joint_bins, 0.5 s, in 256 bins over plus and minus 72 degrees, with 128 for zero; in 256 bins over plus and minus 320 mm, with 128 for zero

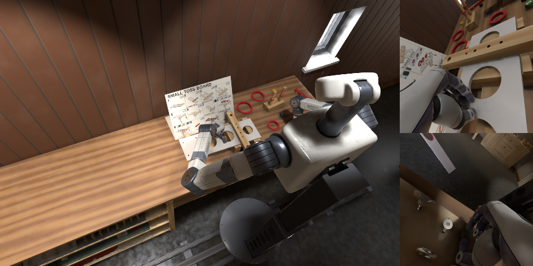R joints 22 45 -49 70 66 -98 -161, 340 -397 20, -1 -1 -100, -100 6 1, 9, tips 17 30 106, 18 64 107, 6 44 74, -10 40 66, -21 39 60. L joints 18 34 -46 90 61 -42 -35, 480 112 81, 6 -9 -99, -50 86 -11, 14, tips 15 -32 125, 21 -61 126, 4 -61 125, -13 -62 122, -27 -64 109. Torso joints 899. Base. Camera -200 616 1362, 48 -27 -84, -40 -91 6

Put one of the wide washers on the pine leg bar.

128 128 128 127 128 128 128 5 128 130 128 128 126 128 128 128 128 128 128 128 128 128 128 128 128 128 128 128 128 128 45 128 128 128 128 128 128 128 128 128 128 128 128 128 128 128 128 128 128 128
